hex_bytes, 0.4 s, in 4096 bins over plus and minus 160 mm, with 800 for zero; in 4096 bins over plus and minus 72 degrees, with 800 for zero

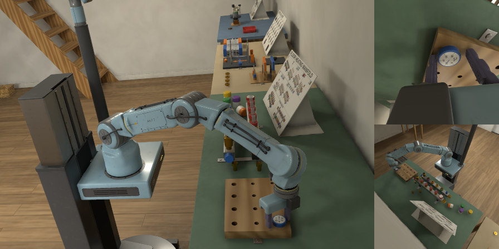R 206 728 804, 0 100 1, -92 0 -39, 52. Base. Camera 1591, -5 44 90, 99 11 0

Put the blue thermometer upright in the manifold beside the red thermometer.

7FF80C7FC800800800FBF800800800
